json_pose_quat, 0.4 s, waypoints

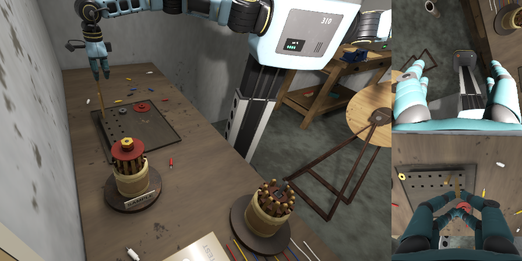R 81 -750 1038, 0 -1 -100, -89 -46 0, 4, tips 19 -8 130, 19 12 131, -19 5 130, -19 -5 130. L 421 149 1259, 0 0 -100, 0 -100 0, 112, tips 19 66 131, 19 -66 131, -19 -66 131, -19 66 131. Base. Camera 819 -469 1390, -76 13 -63, 7 99 11
{"right": {"position": [0.081, -0.750, 1.038], "rotation": [0.002, 0.854, -0.521, 0.002], "gripper": 0.004, "thumb": [0.019, -0.008, 0.130], "index": [0.019, 0.012, 0.131], "middle": [-0.019, 0.005, 0.130], "ring": [-0.019, -0.005, 0.130]}, "left": {"position": [0.421, 0.149, 1.259], "rotation": [0.000, 1.000, 0.000, 0.002], "gripper": 0.112, "thumb": [0.019, 0.066, 0.131], "index": [0.019, -0.066, 0.131], "middle": [-0.019, -0.066, 0.131], "ring": [-0.019, 0.066, 0.131]}, "base": [0.000, 0.000, 0.000]}

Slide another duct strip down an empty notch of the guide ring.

{"right": {"position": [0.158, -0.617, 1.077], "rotation": [-0.001, 0.886, -0.464, 0.000], "gripper": 0.000, "thumb": [0.019, 0.005, 0.124], "index": [0.019, -0.010, 0.120], "middle": [-0.019, -0.014, 0.119], "ring": [-0.019, 0.013, 0.119]}, "left": {"position": [0.421, 0.150, 1.259], "rotation": [0.001, 1.000, 0.000, 0.003]}}
